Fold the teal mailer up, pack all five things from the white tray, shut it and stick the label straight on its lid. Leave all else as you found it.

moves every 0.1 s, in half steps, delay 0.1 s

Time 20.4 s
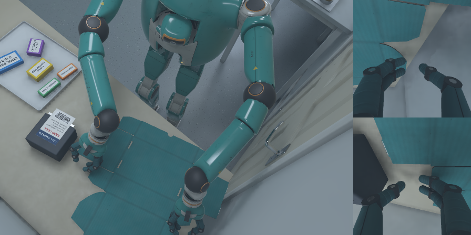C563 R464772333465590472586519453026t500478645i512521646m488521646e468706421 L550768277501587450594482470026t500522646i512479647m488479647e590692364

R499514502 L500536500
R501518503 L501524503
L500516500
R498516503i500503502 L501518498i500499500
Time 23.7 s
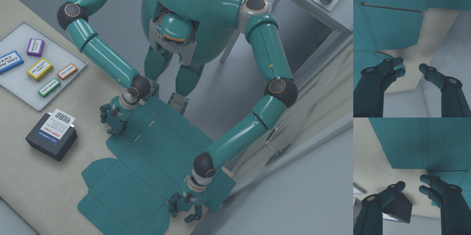C563 R481764369459589483570519431027t500478645i512523648m488521646e451699428 L549765291486586452581482445028t500522646i512475648m488479647e605680365

R497402498499506495500 L500440547509508496500
R493418496497514486500 L503474577517512492500
R485450486491526476500e479478515 L501492590521514489500
R478480479488536467500 L500500596521516489500
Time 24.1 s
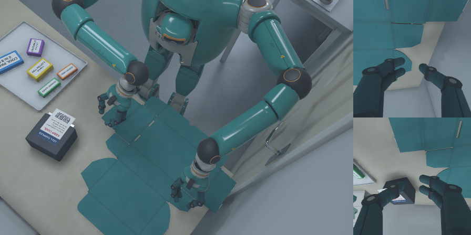C563 R480746367466593483563509423026t500478645i512522647m488521646e447690431 L549756306487591462576484437026t500522646i512478647m488479647e612672368

R476496478486540461500 L500504600521516489500e515476509
R478500479485540460500 L500504600522516490500e511478509
R475500480483542462500 L500502600522516490500
R475498480483542462500 L501502602523516489500
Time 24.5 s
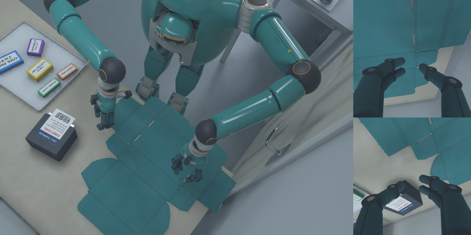C563 R475745362489597479535484408026t500478645i512522647m488521646e440694436 L549757328490597477567489426026t500522646i512478647m488479647e616668370

R476502478485540460500 L501506602523516489500
R476500478485540460500 L501504599522516490500
R476500481483540462500 L501504599522516490500e492488502
R476500481483540462500 L500504592521514489500
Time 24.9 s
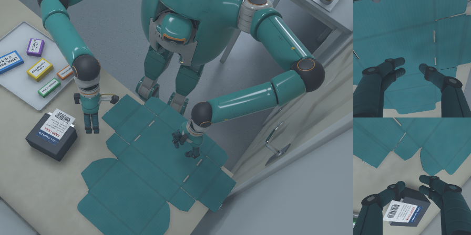C563 R471745357510594468498468405026t500478645i512522647m488521646e433700443 L549757351496600495556498417026t500522646i512478647m488479647e616665371

R476500481483540462500 L500502558513508494500
R478500479483542462500
R479502480485540460500
R480502483485538463500e481528535
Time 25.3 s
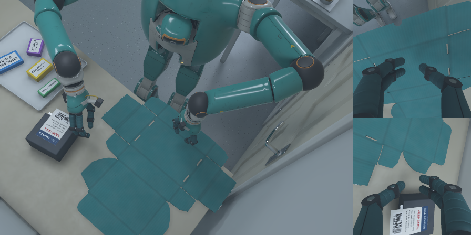C563 R466744353524585452459464416026t500478645i512522647m488521646e428708450 L549758358499600500553501416026t500522646i512478647m488479647e615665371

R487502490490524478500
hold
R500502500
hold
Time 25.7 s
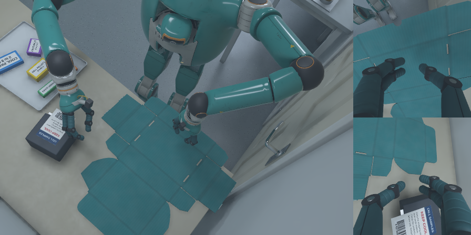C563 R465744351527580446447466423026t500478645i512522647m488521646e427710453 L549758358499600500554501416026t500522646i512478647m488479647e615665371

B499499502
B494497511
B484493528
B474488545
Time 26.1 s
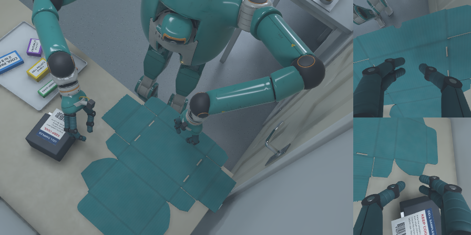C563 R469745350529580447450466421026t500478645i512522647m488521646e428710452 L554758361499600501557501418026t500522646i512478647m488479647e619665377

B469485554
B469486552
B475489542
B486493525
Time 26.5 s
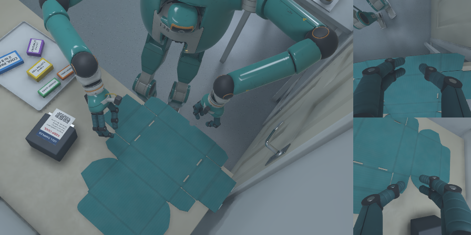C563 R490744356536580452463465414026t500478645i512522647m488521646e434710448 L572757379499600500569501427026t500522646i512478647m488479647e634665403

hold
hold
hold
hold
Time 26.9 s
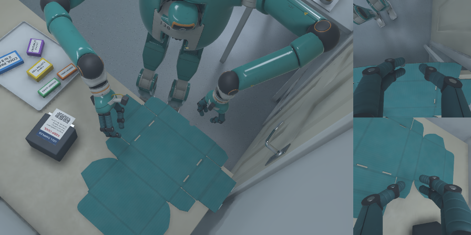C563 R492745355537580453464466413026t500478645i512522647m488521646e434710447 L573758379499600500570501428026t500522646i512478647m488479647e635665405

hold
hold
hold
hold
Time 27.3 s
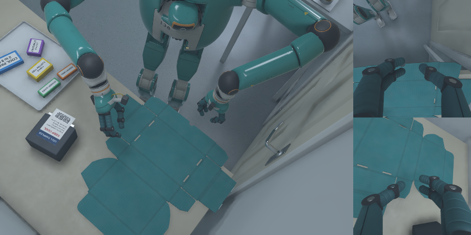C563 R492745355537580453464466413026t500478645i512522647m488521646e434710447 L573758379499600500570501428026t500522646i512478647m488479647e635665405

hold
hold
R482518496502502501500t500505500i500494500m500495500 L481512500500502500500t500507500i500494500m500493500
R461538490 L462524498t500515500i500485500m500484500
R453546488503502502500i500494500 L454528495501502498500t500516500i500485500m500484500
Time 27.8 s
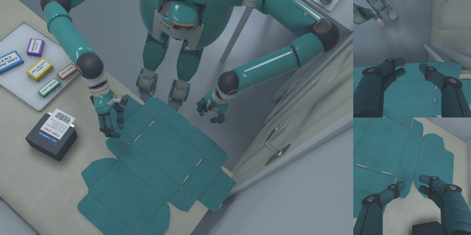C563 R489747355536580453463466413022t500480645i512519647m488519647e434712448 L570759379499600500569501428032t500525646i512476647m488477647e631667403

R453542488503504502500t500502499i500497499 L455528496500502500500
R457542490503504502500t500508497i500493497m500494498 L466534498500502500500
R458544488502504501500t500503499i500497499m500498499 L475540499500502500500
R461544483501506498500t500507498i500494498m500495498 L485542498e477520488
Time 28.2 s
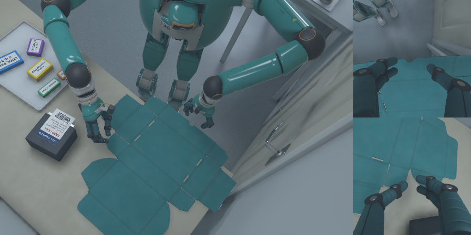C563 R479757352534582454461468414011t500486644i512513645m488514646e434715449 L562767379500600501568501427058t500538646i512463647m488463647e623672398

R465546481500510496500t500509496i500492497m500492497 L494538499i500499500e484514492
R474544477499514490500t500499501i500501501m500501501 L500528500
R482538475498514487500t500494503i500505502 L502516501
R491524485498510492500 L500510500
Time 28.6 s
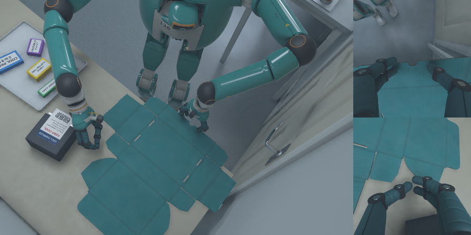C563 R472766347535580451453470417002t500491642i512509644m488510645e436720448 L560774378499600501568501426059t500539646i512463647m488463647e620674397

L500510500
L500512500
R500500500500500500500 L500514500
L500514500
